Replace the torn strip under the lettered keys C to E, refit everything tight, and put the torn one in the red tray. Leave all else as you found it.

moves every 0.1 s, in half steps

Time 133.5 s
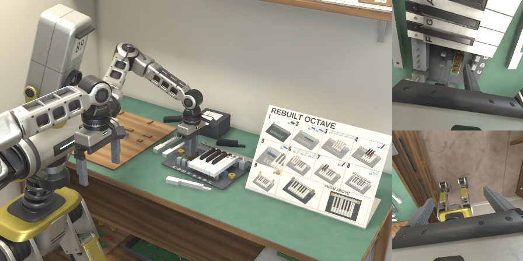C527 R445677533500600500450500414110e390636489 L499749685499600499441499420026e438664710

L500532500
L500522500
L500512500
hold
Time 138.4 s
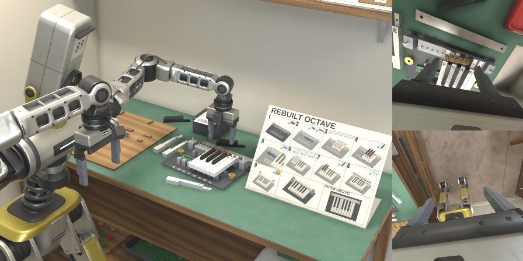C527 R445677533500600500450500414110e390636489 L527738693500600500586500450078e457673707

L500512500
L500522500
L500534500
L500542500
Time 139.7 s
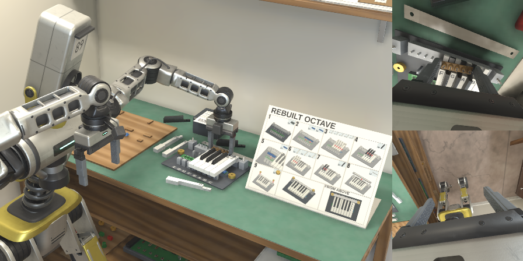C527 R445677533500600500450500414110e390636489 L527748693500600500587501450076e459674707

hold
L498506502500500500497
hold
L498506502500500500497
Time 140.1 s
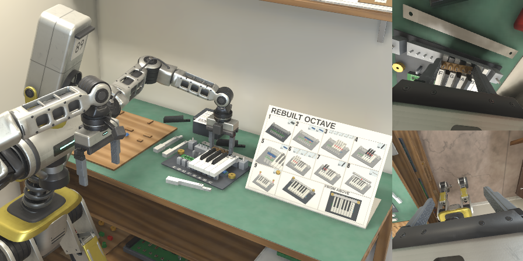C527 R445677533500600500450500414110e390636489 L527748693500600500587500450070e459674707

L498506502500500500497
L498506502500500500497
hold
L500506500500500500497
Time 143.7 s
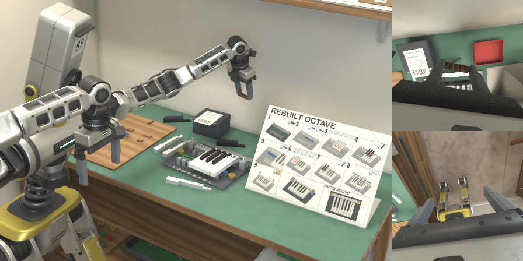C527 R445677533500600500450500414110e390635489 L549706727520597516562500422053e477684696

L500500500500500500497 B518500500
L504500498500500500497 B533500500
B546500499
L504504496500500500497 B553500499
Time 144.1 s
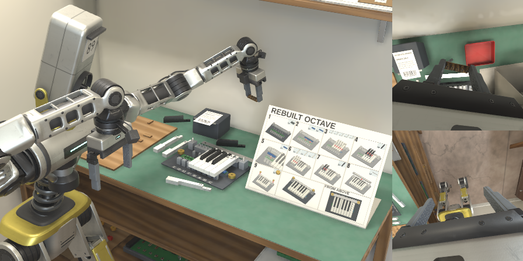C527 R456677526500600500450500414110e401635482 L561706720520597516562500421052e489684689

L500502500 B556500500
L498500502500500500497 B553500500
B545500499
L498498500500500500497 B534500499
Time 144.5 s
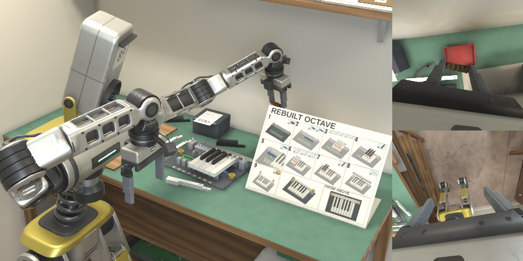C527 R477677514500600500449500414110e421635471 L581707708520597516562500421052e508684678

B519500500
hold
L498498504500500500497
L498498502
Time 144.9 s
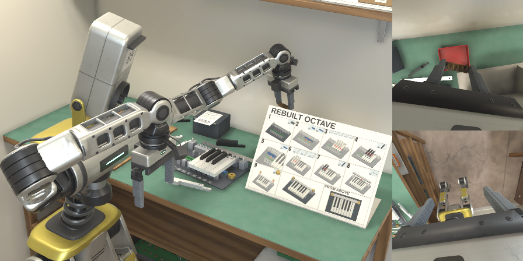C527 R480677512500600500450500414110e425635468 L585706706520597516562500421051e513684675

hold
hold
hold
hold
hold
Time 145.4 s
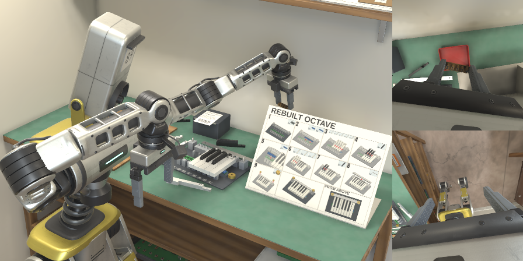C527 R480677512500600500450500414110e425635468 L585706706520597516562500421051e513684675

L497514514
L493530530
L486554551
L483572561
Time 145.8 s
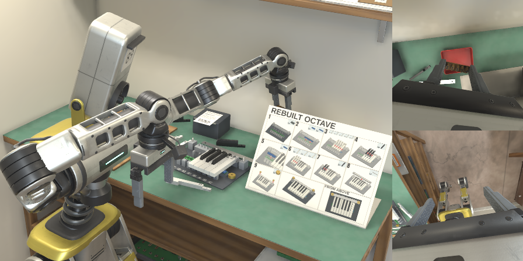C527 R480677512500600500450500414110e425635468 L584711710520597516562500421051e509684678

L488580541
L496580510500500498500
L503580472
L509578442
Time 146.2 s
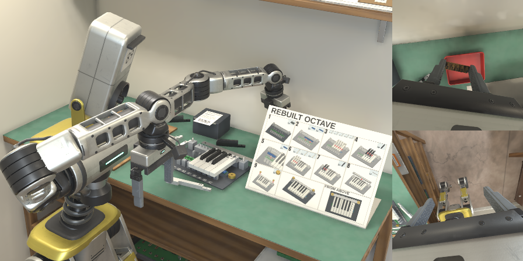C527 R480677512500600500450500414110e425635468 L582729717520597517562501421051e503679682

L509564440
L504542458
L501520478
L500506492
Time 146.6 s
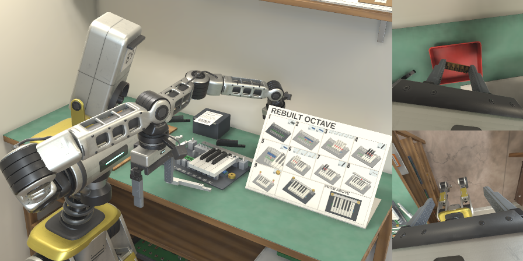C527 R480677512500600500450500414110e425635468 L583741706520597516562500421051e502678683

hold
hold
L500510498
L498522496
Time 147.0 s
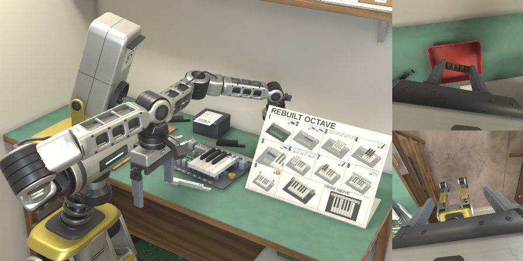C527 R480677512500600500450500414110e425635468 L583743705521597516562500421051e502678682

L496540494
L496550494
L496550496
L498542498
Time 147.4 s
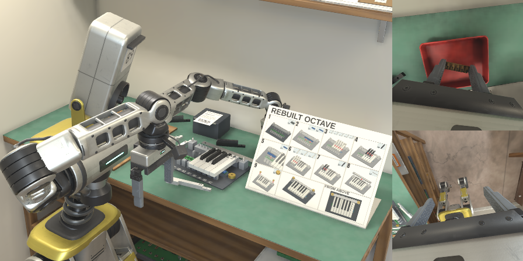C527 R480677512500600500450500414110e425635468 L583753704520597516562500421051e503680682

L500528500
L500516500
L500506502
L500502502
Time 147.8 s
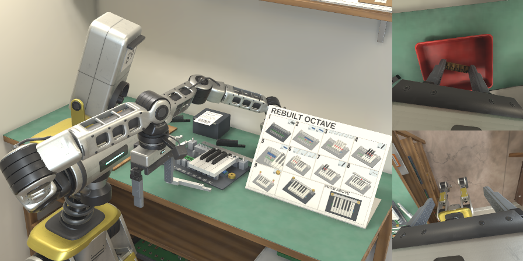C527 R480677512500600500450500414110e425635468 L583756704520597516562500421051e504682682

hold
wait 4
L498498500
hold
L500500500500498500500
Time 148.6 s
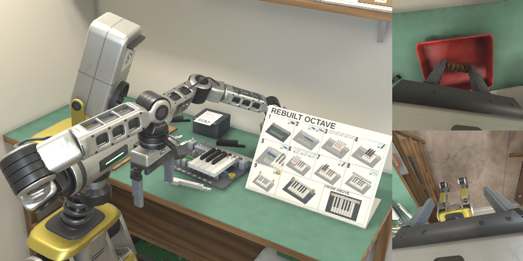C527 R480677512500600500450500414110e425635468 L582756704520597516562500421051e504682682

hold
hold
L500500500500500500523
hold
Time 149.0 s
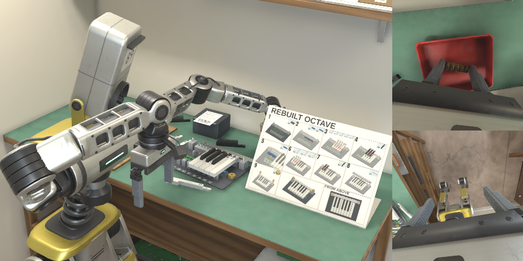C527 R480677512500600500450500414110e425635468 L583756704520597516562500422069e504682682

hold
hold
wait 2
L500490500
L500476500
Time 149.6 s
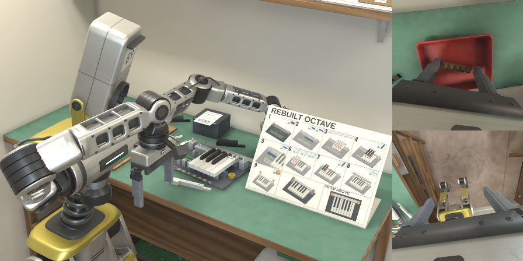C527 R480677512500600500450500414110e425635468 L583755704520597516562500422074e504682682

L498458500500502500500
L492448498500504502500
L476446491502512504500e473464513
L455454484502524508500e459446514
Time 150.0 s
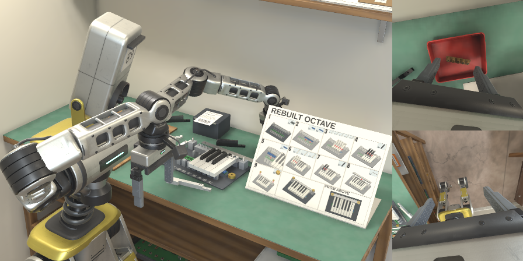C527 R480677512500600500450500414110e425635468 L579744703519597516557502418074e500675684

L427468475501536512500e445428513
L403480467501548516500
L392486463499554516500
L388488463499554516500
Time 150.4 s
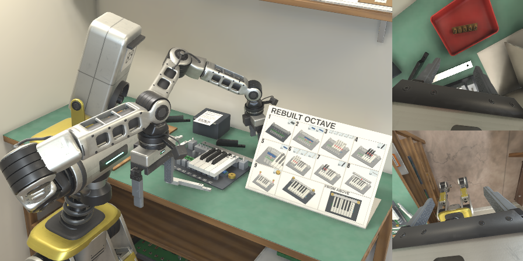C527 R480677512500600500449500414110e425635468 L561739697515598512528507404074e486659686

L390488461497556516500
L390488461497556516500
L390488461497556516500
L390488463495556514500
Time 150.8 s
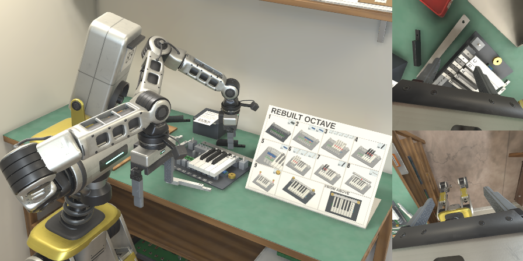C527 R480677512500600500450500414110e425635468 L537737688507600506486507401074e468650685

L396488463493554512500
L406488465493550512500
L429492475496538508500
L457496486498524506500
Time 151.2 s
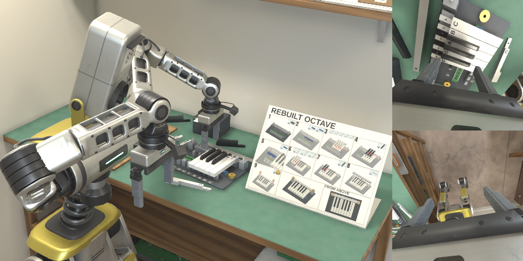C527 R480677512500600500450500414110e425635468 L516734681501600501450501413074e452646682

L478498493498512504500
hold
hold
hold
B497500500
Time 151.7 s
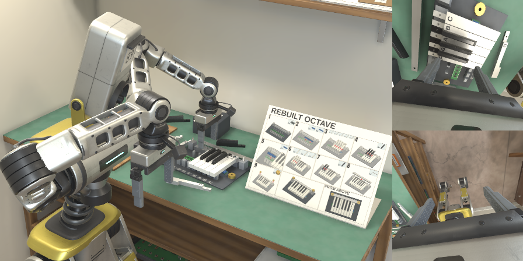C527 R480677512500600500450500414110e425635468 L514734680500600500447500415074e450646682

B491500500
B482500500
B472500500
B462500500
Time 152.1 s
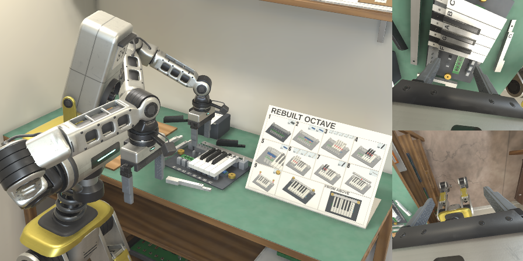C527 R473677517500600500449500414110e418635472 L506734685500600500448500415074e444646686

B455500500
B448500500
B442500500
B438500500
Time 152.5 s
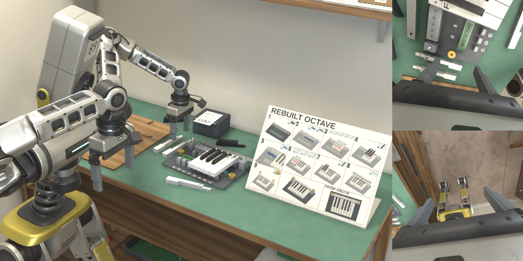C527 R452677529500600500449500414110e399635483 L485734697500600500448500415074e424646697

B435500500
B433500500
B432500500
B433500500
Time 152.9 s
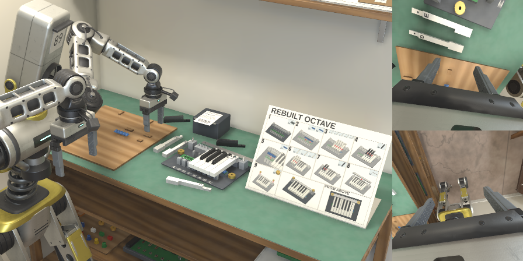C527 R429677542500600500450500414110e373635498 L463734710500600500448500415074e399646712

B436500501
B440500501
B445500500
B451500500
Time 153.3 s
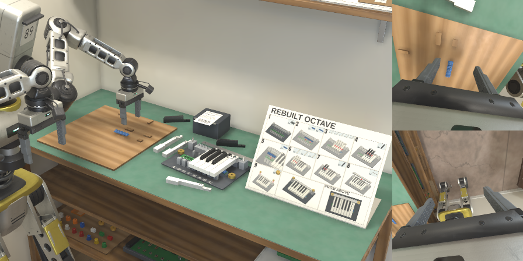C527 R403677557500600500450500414110e350635512 L437734725500600500448500415074e375646725

B458500500
L502500500 B466500500
B476500500
B485500500
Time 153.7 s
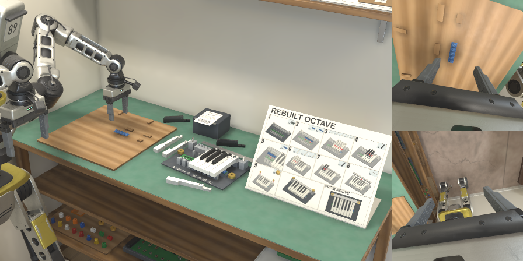C527 R392677564500600500450500414110e337635520 L425734732500600500448500415074e362646733

hold
hold
hold
hold
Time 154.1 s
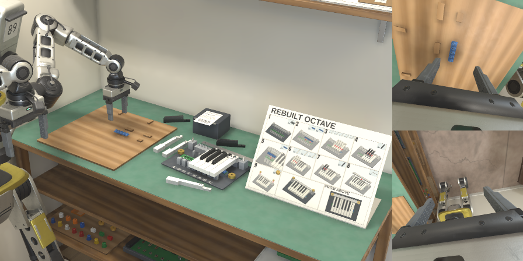C527 R392677564500600500450500414110e336635520 L425734732500600500448500415074e361646734

hold
L504518502
L510534502
L514540503
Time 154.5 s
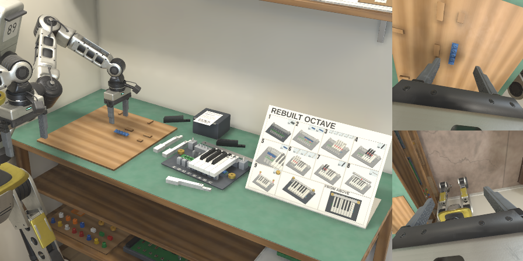C527 R391677564500600500450500414110e336635520 L426739733500600500448500415074e363647735

L512538503
L506522502
L502506502
hold
hold
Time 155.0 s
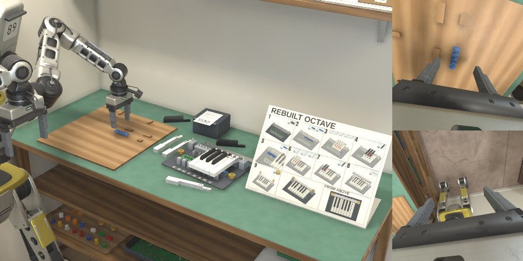C527 R391677564500600500450500414110e336635520 L427743733500600500448500415074e367649737

hold
hold
hold
L502500498
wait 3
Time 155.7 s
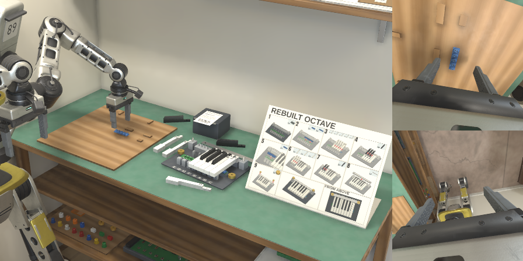C527 R391677564500600500450500414110e336635520 L428743733500600500448500415074e367649737

L500500500500500500460
L500500500500500500460
L500500500500500500460
L500500500500500500488
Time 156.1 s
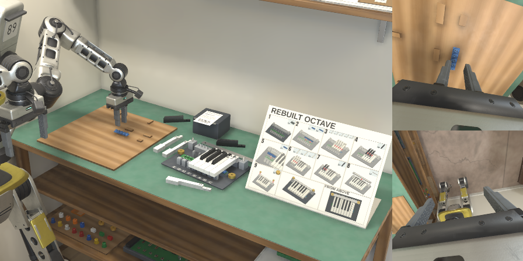C527 R391677564500600500450500414110e336635520 L428743733500600500448500415026e367649737

hold
hold
L500506502
L498514506
L498526508
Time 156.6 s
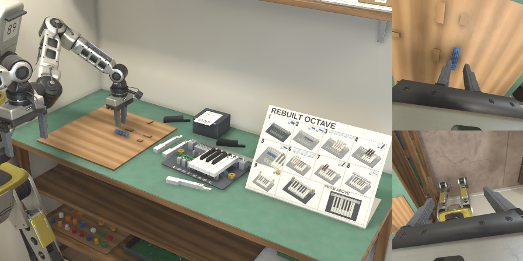C527 R391677564500600500450500414110e336635520 L428744733500600500448500415026e368650737

L497540512
L499542512500502500500
L500536508
L500526502
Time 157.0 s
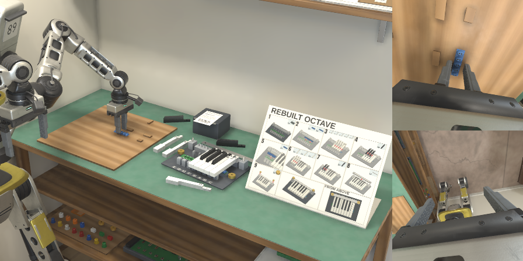C527 R391677564500600500450500414110e336635520 L427753736500600499447499415026e371653739

L500516500
hold
L500502502
hold
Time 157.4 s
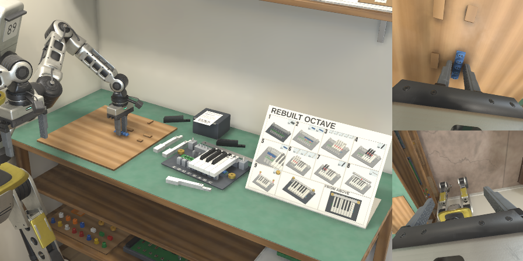C527 R391677564500600500450500414110e336635520 L427755736500600500447500415026e372653739

L500500500
hold
L500500500500500500497
hold
L500500500500500500497
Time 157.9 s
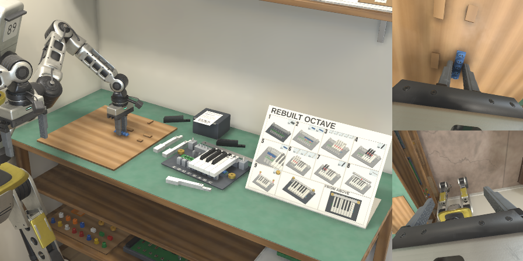C527 R391677564500600500450500414110e336635520 L427755736500600500447500415023e372653739

hold
L500500500500500500497
hold
L500500500500500500497
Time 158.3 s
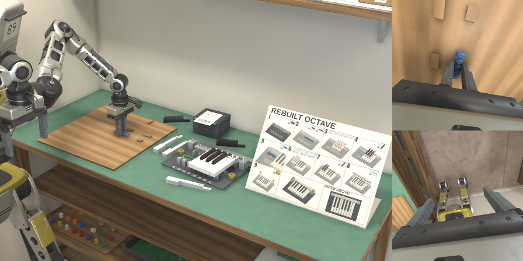C527 R391677564500600500450500414110e336635520 L427755736500600500447500415017e372653739

hold
hold
L500500500500500500497
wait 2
L500490500
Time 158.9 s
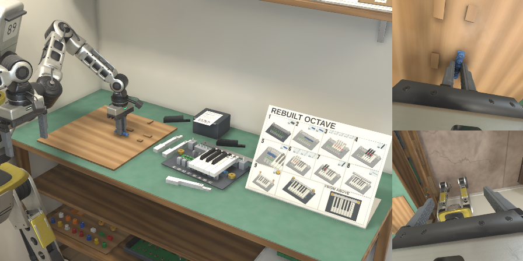C527 R391677564500600500450500414110e336635520 L427755736500600500447500415014e372653739

L500476498
L504462492
L511454484500504500500
L524460465500508500500
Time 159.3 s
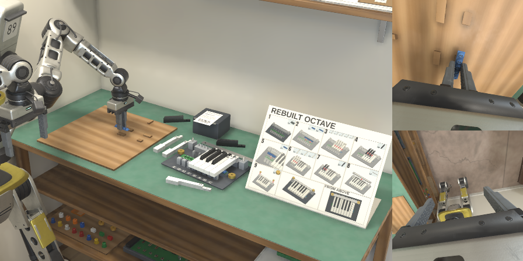C527 R391677564500600500450500414110e336635520 L429747734500600500446500416014e370651738

L534470452500510500500
L532484453500508502500
L526494465500506500500
L513498483
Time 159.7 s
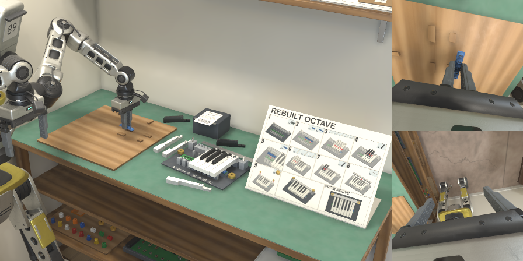C527 R391677564500600500450500414110e336635520 L435743725500600500441500419014e375651738

hold
L500500500
hold
B501500500
B507500500
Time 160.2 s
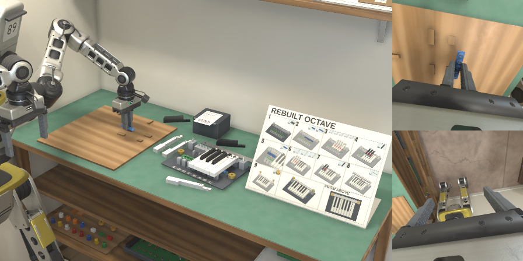C527 R392677564500600500450500414110e336635520 L436743724500600500441500420014e375651738

B519500500
B532500500
B543500500
B552500500
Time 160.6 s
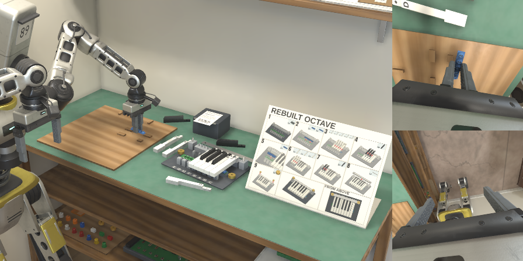C527 R405677557500600500450500414110e347635514 L449743716500600500441500419014e386651732

B558500499
B561500499
B561500500
B559500500
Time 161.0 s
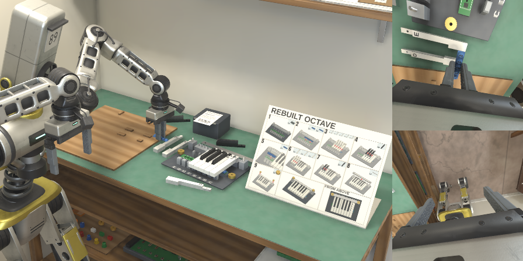C527 R428677543500600500450500414110e369635501 L472743703500600500441500420014e409651718

B553500500
B545500500
B535500500
B523500500
